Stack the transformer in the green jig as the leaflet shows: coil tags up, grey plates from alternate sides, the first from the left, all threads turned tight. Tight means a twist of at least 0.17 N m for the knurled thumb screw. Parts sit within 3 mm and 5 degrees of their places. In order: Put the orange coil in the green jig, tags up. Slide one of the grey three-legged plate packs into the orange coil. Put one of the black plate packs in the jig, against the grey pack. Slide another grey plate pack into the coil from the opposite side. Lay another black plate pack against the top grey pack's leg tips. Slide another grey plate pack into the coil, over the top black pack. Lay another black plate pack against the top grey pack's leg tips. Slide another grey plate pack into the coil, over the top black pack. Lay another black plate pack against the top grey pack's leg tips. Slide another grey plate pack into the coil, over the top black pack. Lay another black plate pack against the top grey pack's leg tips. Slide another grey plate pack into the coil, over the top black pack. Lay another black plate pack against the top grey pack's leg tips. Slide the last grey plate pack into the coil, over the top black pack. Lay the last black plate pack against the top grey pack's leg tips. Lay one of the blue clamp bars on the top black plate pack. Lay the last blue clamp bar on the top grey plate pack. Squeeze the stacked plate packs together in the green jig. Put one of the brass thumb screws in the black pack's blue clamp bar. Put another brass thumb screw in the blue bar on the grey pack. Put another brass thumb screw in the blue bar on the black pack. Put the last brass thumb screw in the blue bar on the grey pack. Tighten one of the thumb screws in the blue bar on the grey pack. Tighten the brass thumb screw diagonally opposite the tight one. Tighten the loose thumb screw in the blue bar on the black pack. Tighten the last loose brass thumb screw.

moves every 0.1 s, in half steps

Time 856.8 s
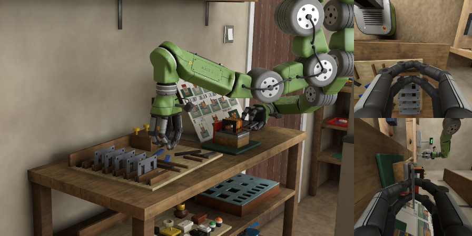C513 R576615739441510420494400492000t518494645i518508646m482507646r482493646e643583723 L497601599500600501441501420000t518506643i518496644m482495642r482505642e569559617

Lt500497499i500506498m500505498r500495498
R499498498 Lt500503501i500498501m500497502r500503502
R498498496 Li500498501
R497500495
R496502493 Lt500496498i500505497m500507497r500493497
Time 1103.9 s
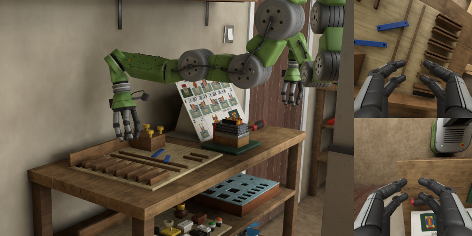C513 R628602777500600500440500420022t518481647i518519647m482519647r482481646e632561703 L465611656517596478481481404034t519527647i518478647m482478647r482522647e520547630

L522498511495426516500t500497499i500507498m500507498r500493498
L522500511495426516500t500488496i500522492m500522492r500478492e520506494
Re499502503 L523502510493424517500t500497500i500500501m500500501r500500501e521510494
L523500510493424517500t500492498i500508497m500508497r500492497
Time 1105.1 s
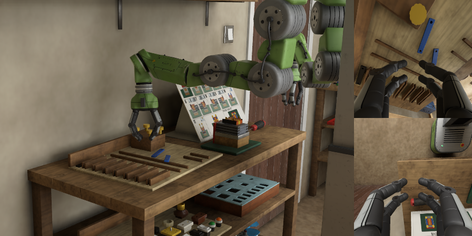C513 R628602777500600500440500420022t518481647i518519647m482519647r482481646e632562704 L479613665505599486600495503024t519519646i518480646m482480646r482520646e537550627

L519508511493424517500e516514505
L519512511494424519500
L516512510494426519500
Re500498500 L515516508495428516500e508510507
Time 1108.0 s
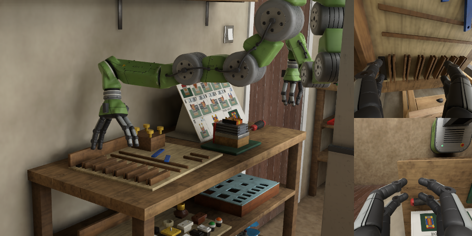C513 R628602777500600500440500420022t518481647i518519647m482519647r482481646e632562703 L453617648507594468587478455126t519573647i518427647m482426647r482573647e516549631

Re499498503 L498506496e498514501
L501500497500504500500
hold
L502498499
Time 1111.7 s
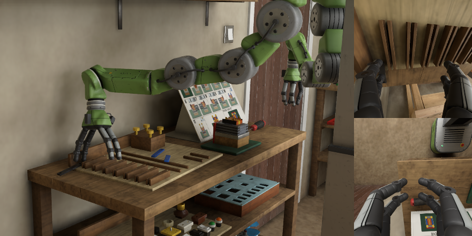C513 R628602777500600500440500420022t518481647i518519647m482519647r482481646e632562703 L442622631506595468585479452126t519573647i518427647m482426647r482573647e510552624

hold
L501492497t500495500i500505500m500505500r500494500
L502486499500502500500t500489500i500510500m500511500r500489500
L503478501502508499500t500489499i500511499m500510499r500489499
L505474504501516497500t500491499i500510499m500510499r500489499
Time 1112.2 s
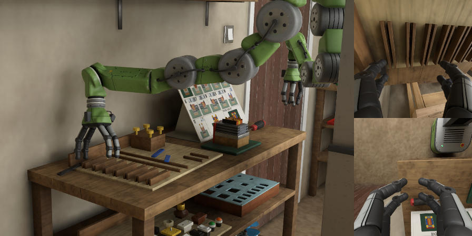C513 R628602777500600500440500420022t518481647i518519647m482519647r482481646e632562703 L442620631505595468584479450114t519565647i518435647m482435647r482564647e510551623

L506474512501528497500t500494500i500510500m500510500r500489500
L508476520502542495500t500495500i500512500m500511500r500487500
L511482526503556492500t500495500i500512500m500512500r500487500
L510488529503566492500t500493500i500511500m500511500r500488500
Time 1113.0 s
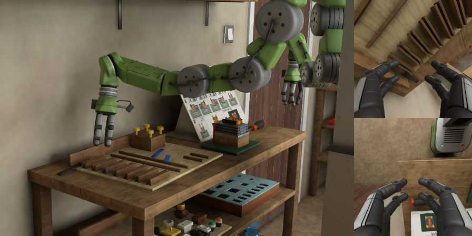C513 R628602777500600500440500420022t518481647i518519647m482519647r482481646e632562703 L444612643489596474514476404064t519544647i518465647m482464647r482533646e520559625

L511490530504570491500t500491500i500512500m500512500r500488500
L511490530504570491500t500488500i500512500m500512500r500494500
L508492529503570492500t500488500i500506500m500506500r500495500
L508492529503570492500t500488500i500504500m500506500r500496500
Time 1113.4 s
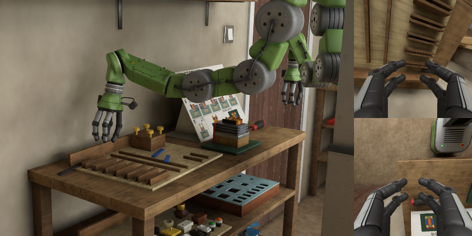C513 R628602777500600500440500420022t518481647i518519647m482519647r482481646e632562703 L446611651484597485460479411037t519530647i518478647m482477647r482523646e524562625

L508492529504570491500t500498500i500503499m500503499r500498500
L508492529503570492500t500492498i500515495m500516495r500486496
L508492529503570492500t500498500i500501500m500501500r500499500
L508492529505572493500t500496500
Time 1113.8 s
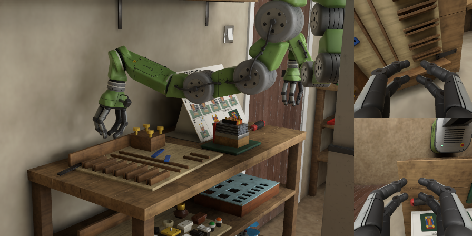C513 R628602777500600500440500420022t518481647i518519647m482519647r482481646e632562703 L448609658485599495419485444020t519522646i518486644m482486645r482514645e524562625

L508494529505572493500t500496499i500502499m500502499r500497499
L507494530503570492500t500487496i500517493m500517493r500482493
L507496532503570492500t500499501i500497501m500497501r500503501
L507500532504570491500
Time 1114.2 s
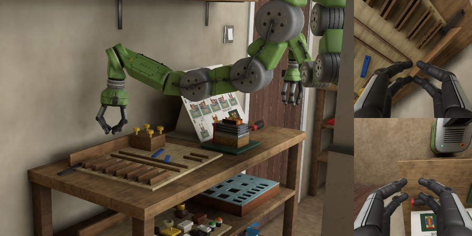C513 R628602777500600500440500420022t518481647i518519647m482519647r482481646e632562703 L449608666491599505401491494007t519514644i518492643m482491643r482508643e522561627

L507504530504572491500
L507508526505570493500
L506510520504562494500
L506512515504552494500
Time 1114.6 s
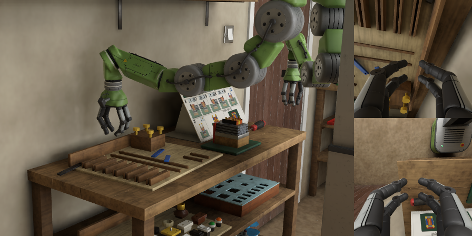C513 R628602777500600500440500420022t518481647i518519647m482519647r482481646e632562703 L451610672501600509411497545023t519519647i518480647m482480647r482520647e517557630

L503510510503538496500
L502508504502524499500
L502502499502512499500
hold
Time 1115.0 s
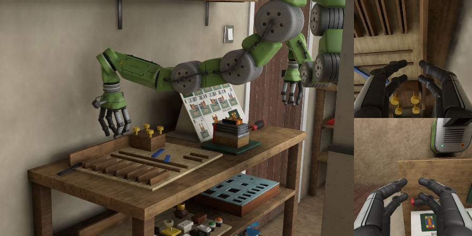C513 R628602777500600500440500420022t518481647i518519647m482519647r482481646e632562703 L451612674506599510422498562023t519519647i518480647m482480647r482520647e515556631

hold
hold
hold
B500503500
B500512500
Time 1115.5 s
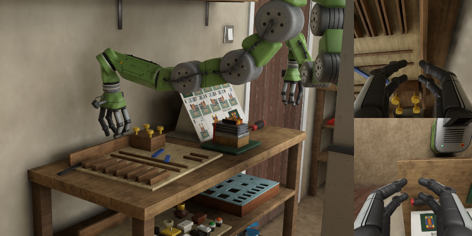C513 R628602777500600500440500420022t518481647i518519647m482519647r482481646e632562703 L451612674506599510422498562023t519519647i518480647m482480647r482520647e515556630

B501524500
B501535500
B501545501
L495502491 B502553501
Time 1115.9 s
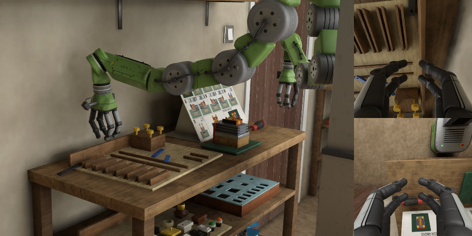C513 R619602766500600500441500420022t518481647i518519647m482519647r482481646e623562691 L442612662506599510422498562023t519519647i518480647m482480647r482520647e506556619

B502557500
B502559500
B502557500
B502553500
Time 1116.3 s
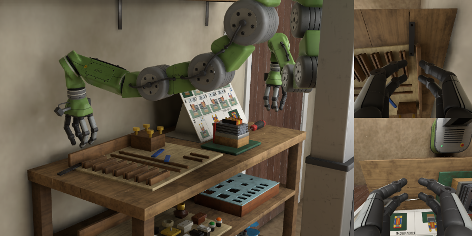C513 R602601745500600500441500420022t518481647i518519647m482519647r482481646e607562672 L425612642506599510422498562023t519519647i518480647m482480647r482520647e490556599

B501547500
B501538501
B501528501
B500516500
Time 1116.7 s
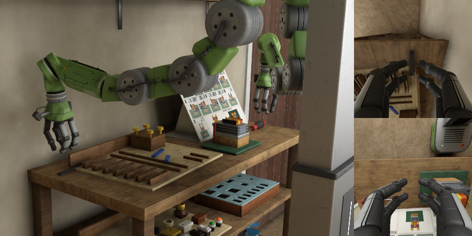C513 R591601731501600501441501419022t518481647i518519647m482519647r482481646e596562658 L414613627506599511422498562023t519519647i518480647m482480647r482520647e479556585

hold
hold
hold
hold
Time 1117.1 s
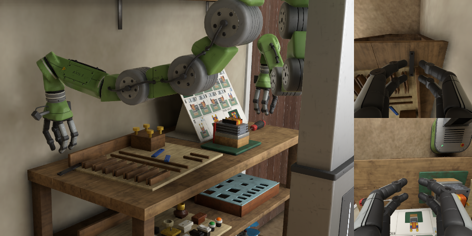C513 R592602731500600500441500420022t518481647i518519647m482519647r482481646e595562657 L415612628506599510422498562023t519519647i518480647m482480647r482520647e479556584

hold
hold
hold
hold
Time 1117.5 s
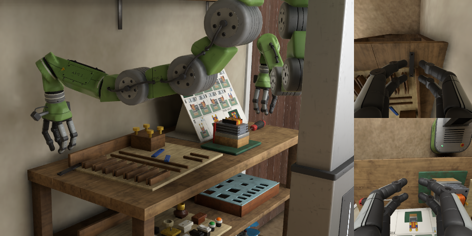C513 R591601730500600500441500419022t518481647i518519647m482519647r482481646e595562657 L414612627506599510422498562023t519519647i518480647m482480647r482520647e479556584

hold
L504502500e500488500
L504510498e502490499
L504520498e503502501
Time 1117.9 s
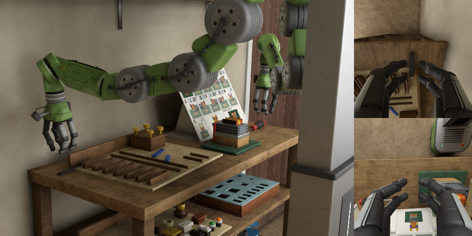C513 R591602731500600500441500420022t518481647i518519647m482519647r482481646e595561657 L414613627506599510422498562023t519519647i518480647m482480647r482520647e479555584

L504530498
L504530498
L504528500
L504520500
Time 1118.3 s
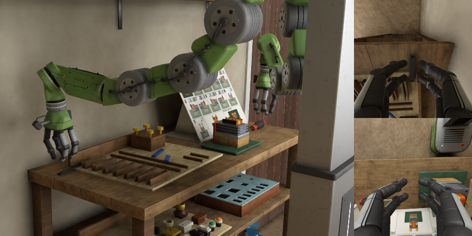C513 R591602731500600500441500420022t518481647i518519647m482519647r482481646e595561657 L415620627506599510422499562023t519519647i518480647m482480647r482520647e479557584

L504514500
hold
hold
hold
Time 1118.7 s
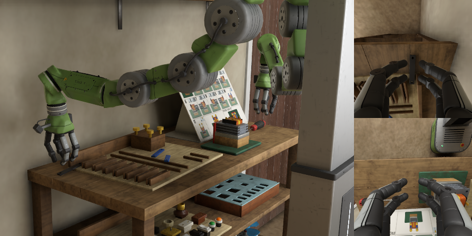C513 R591602731500600500441500420022t518481647i518519647m482519647r482481646e595561657 L415622627506599510422498562023t519519647i518480647m482480647r482520647e480558584

hold
hold
L502502499
L502508499
L502514499501500497500
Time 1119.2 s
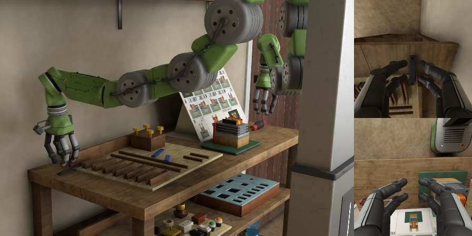C513 R591602731500600500441500420022t518481647i518519647m482519647r482481646e595561657 L415624628506599510422499562023t519519647i518480647m482480647r482520647e479558584

L502518499502500495500
L504522498
L504524498502502499500
L502522499502502499500
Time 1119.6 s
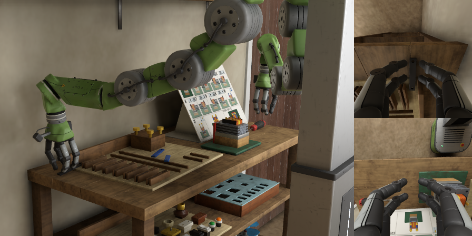C513 R591602731500600500441500420022t518481647i518519647m482519647r482481646e595561657 L416629628509599511422500563023t519519647i518480647m482480647r482520647e478557584

L502514499
L502508499
L502506499
hold
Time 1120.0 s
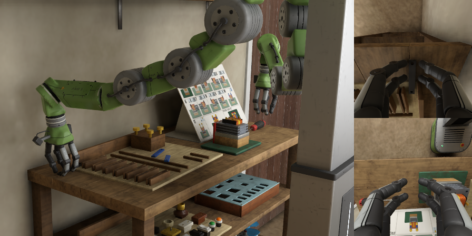C513 R591602731500600500441500420022t518481647i518519647m482519647r482481646e595561657 L415631628509599511422500563023t519519647i518480647m482480647r482520647e477557585

L503500496t500501500
hold
hold
Lt500497500i500502500m500503500r500497500
Lt500495500i500505500m500505500r500495500
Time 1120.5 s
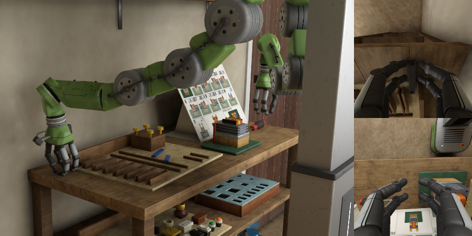C513 R591602731500600500441500420022t518481647i518519647m482519647r482481646e595561657 L416631628509599511422500563022t519518647i518481647m482481647r482519647e477557585

Lt500495500m500505500r500495500
Lt500495500i500505500m500505500r500495500
Lt500495500i500505500m500506500r500495500
Lt500495500i500505500m500506500r500495500
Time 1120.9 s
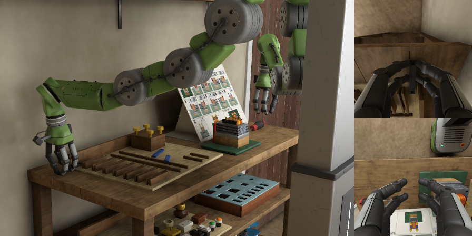C513 R591602731500600500441500420022t518481647i518519647m482519647r482481646e595561657 L416631628509599511422500563011t519513647i518486647m482486648r482513647e477557585

Lt500499499i500502499m500503499r500498499
Lt500494497i500509496m500510495r500491496
hold
Li500507498
Li500505498r500494498
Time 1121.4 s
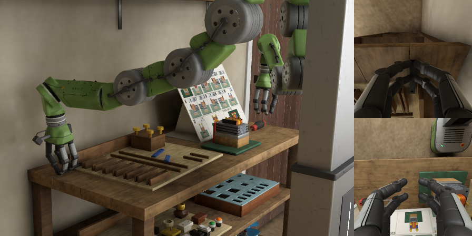C513 R591602731500600500441500420022t518481647i518519647m482519647r482481646e595561657 L415631628509599511422500563002t519508645i518490645m482490645r482510645e477557585

Lt500498499i500506497m500508497r500493497
Lt500497499i500508497m500509497r500491497
Lt500496498i500509496m500510496r500490496e496478502
L504498498t500495498i500510496m500512495r500489495
L502490499t500494498i500511495m500513495r500487495
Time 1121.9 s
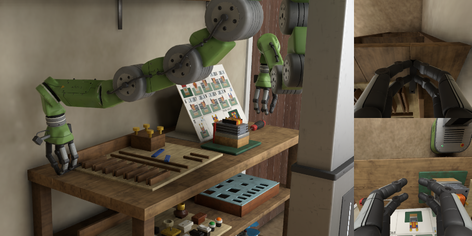C513 R591601731500600500441500419022t518481647i518519647m482519647r482481646e595560657 L416631628509599511422500563001t519508645i518491645m482490645r482510645e477554585

L502476499t500493497i500513494m500514494r500486494
L502460499500498500500t500492496i500514494m500515493r500484493
L510446497500494500500t500491496i500515493m500516492r500483492
L517434498500490500500t500490495i500516492m500517491r500482491
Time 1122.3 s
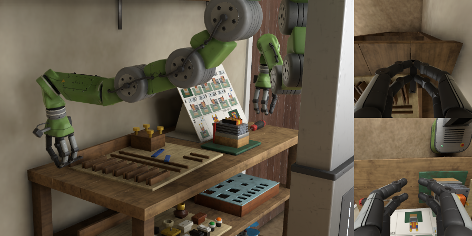C513 R591602731500600500441500420022t518481647i518519647m482519647r482481646e595561656 L416625628509599511421500562001t519508645i518491645m482491646r482510646e479555584

L532432501497484499500i500517491m500518490r500480490e523508497
L547430503496478497500t500488494i500518491m500519490r500479489
L565434505496474497500i500519490m500520489r500478489
L579440505496470497500t500487493i500520489m500522488r500477487
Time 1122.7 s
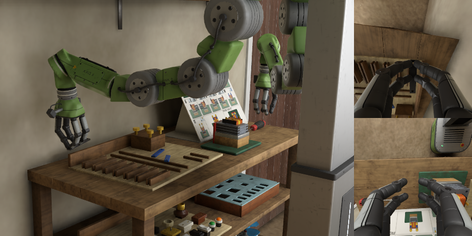C513 R591602731500600500441500420022t518481647i518519647m482519647r482481646e595561656 L426608629506599511412500548001t519508645i518491645m482491645r482511646e487557582

L589448506496468497500t500486492i500522488m500523487r500476486
L594454508494468496500t500485492m500524487r500474486
L597460509494468496500t500484491i500524486m500525485r500473484
L597466513495468496500
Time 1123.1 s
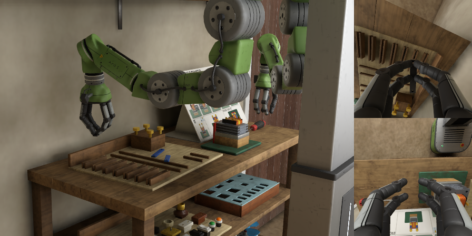C513 R591602731500600500441500420022t518481647i518519647m482519647r482481646e595561656 L446598631504600509403501525001t519508645i518491645m482491645r482511646e502557580

L598470520495468496500t500483490i500526485m500527484r500471483
L596470525495466496500
L595472532495466496500
L593476540495466496500
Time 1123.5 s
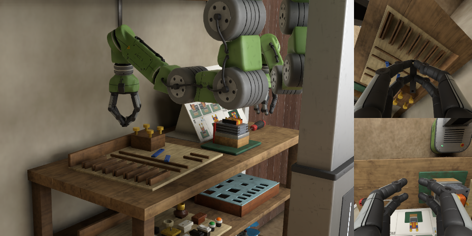C513 R591602731500600500441500420022t518481647i518519647m482519647r482481646e595561657 L467591637503600507400503500001t519508645i518491645m482491646r482511646e515553578

L589480546495468496500e531482513
L589484551496468497500e524490521
L589486551496470497500e524494524
L590490548496470497500e524492524
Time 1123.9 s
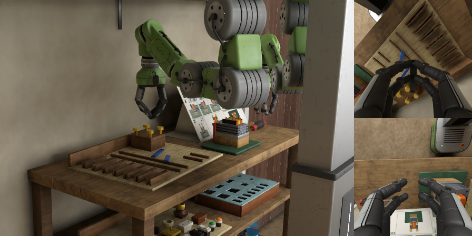C513 R591602731500600500441500420022t518481647i518519647m482519647r482481646e595561657 L484588646502600505403503478001t519508645i518491645m482491646r482511646e521550581

L593494542496472497500e526496520
L597496536497472499500
L597500527497470499500
L599506521499470498500e531498509
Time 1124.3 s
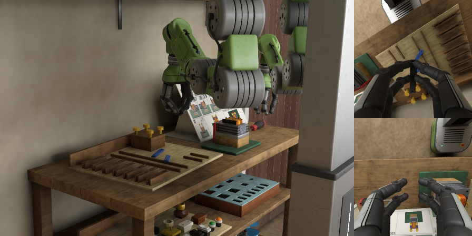C513 R591602731500600500441500420022t518481647i518519647m482519647r482481646e595561656 L507587656501600502411502454001t519508645i518491645m482491646r482511646e528549585

L599512521498470496500e531504511
L597516522496468497500e529500517
L592516531496468497500
L589520538497468499500
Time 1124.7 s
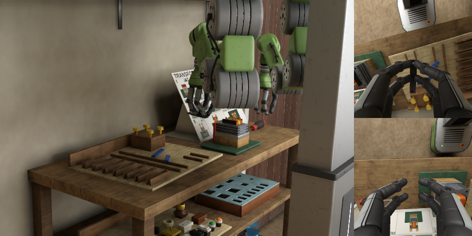C513 R591602731500600500441500420022t518481647i518519647m482519647r482481646e595561656 L529591662502600499425501434001t519508645i518491645m482491646r482511646e535548588

L577516541497470499500
L563514540499476498500
L542510530501482497500
L525506519502488499500
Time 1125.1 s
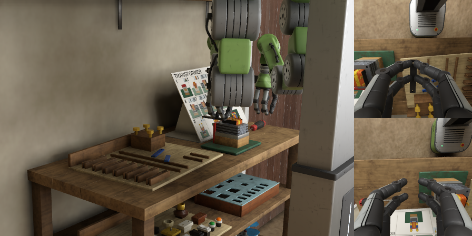C513 R591602731500600500441500420022t518481647i518519647m482519647r482481646e595561656 L543594671502600497439499421001t519508645i518491645m482491646r482511646e539546597

L510500506
hold
hold
hold
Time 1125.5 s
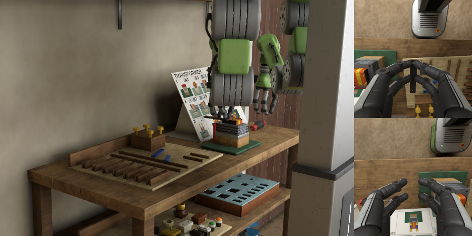C513 R591602731500600500441500420022t518481647i518519647m482519647r482481646e595561656 L544595672503600498440500420001t519508645i518491645m482491646r482511646e540546597

hold
hold
L501498497 B500495500
B500486500
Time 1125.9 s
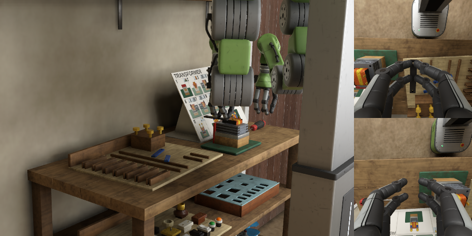C513 R592602731500600500441500420022t518481647i518519647m482519647r482481646e596561657 L544594673503600498440500420001t519508645i518491645m482491646r482511646e540546598

B499475501
B499466501
B499459501
B499453500
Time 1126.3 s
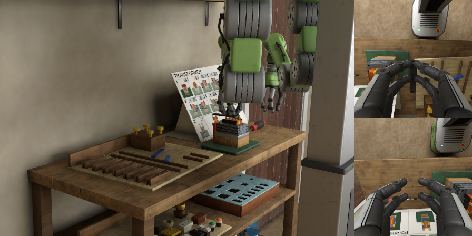C513 R601602744500600500441500419022t518481647i518519647m482519647r482481646e604561668 L554594686503600498440500420001t519508645i518491645m482491646r482511646e549546609

B499449501
B499448501
B498450501
B498452501
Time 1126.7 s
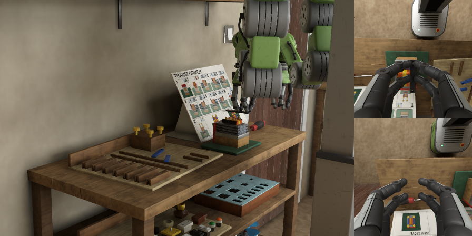C513 R614602761500600500441500419022t518481647i518519647m482519647r482481646e618561686 L567595702503600498441500420001t519508645i518491645m482491646r482511646e563546627

B499457501
B500463500
B499471500
B499480500
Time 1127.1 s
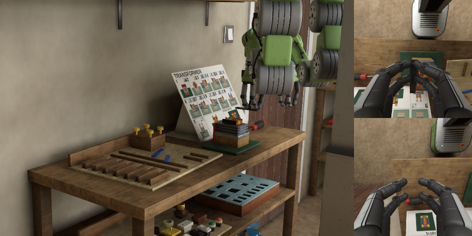C513 R624602775500600500441500419022t518481647i518519647m482519647r482481646e628560699 L577595716502600498441500419001t519508645i518491645m482491646r482511646e572546640

B500491500
hold
hold
hold
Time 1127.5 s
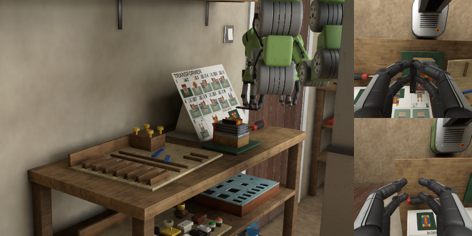C513 R624601775500600500441501419022t518481647i518519647m482519647r482481646e629560701 L577594716503600499441500419001t519508645i518491645m482491646r482511646e574546641

hold
L506500504
hold
hold
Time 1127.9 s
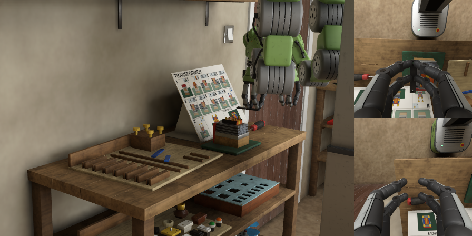C513 R625602776500600500441500419022t518481647i518519647m482519647r482481646e629561701 L578595717503600498441500420001t519508645i518491645m482491646r482511646e574546642

hold
hold
L499502494
L500510496
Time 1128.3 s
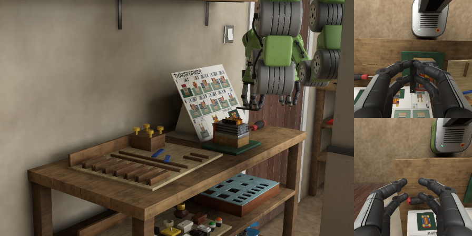C513 R624602775500600500441500419022t518481647i518519647m482519647r482481646e629561701 L578595716503600498441500419001t519508645i518491645m482491646r482511646e574546641

L500520496
L499526494
L496528493
L496528493
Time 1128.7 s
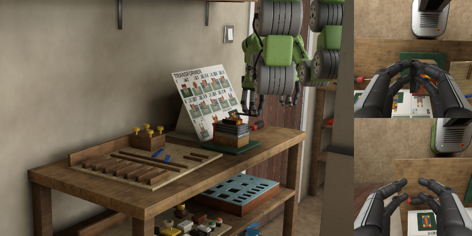C513 R625602775500600500441500419022t518481647i518519647m482519647r482481646e629561701 L577601716503600498441500419001t519508645i518491645m482491646r482511646e574550640

L498522492
L499512494
L500504496
hold
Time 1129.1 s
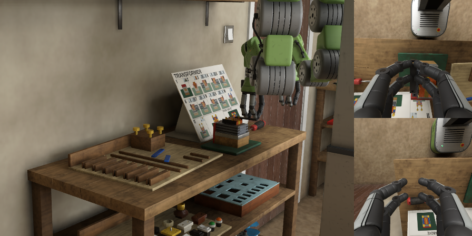C513 R625602775500600500441500419022t518481647i518519647m482519647r482481646e629561701 L577604715503600498441500419001t519508645i518491645m482491646r482511646e574552639

hold
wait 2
L500500496
L500502496498500501500
L498506496
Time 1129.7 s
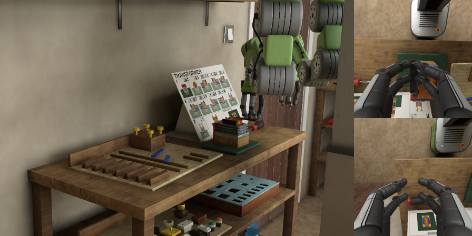C513 R625602775500600500441500419022t518481647i518519647m482519647r482481646e629561701 L577605715502600497441499419001t519508645i518491645m482491646r482511646e574552640

L497510495498502501500
L499510494498502501500
L500508496498500501500
L500506496
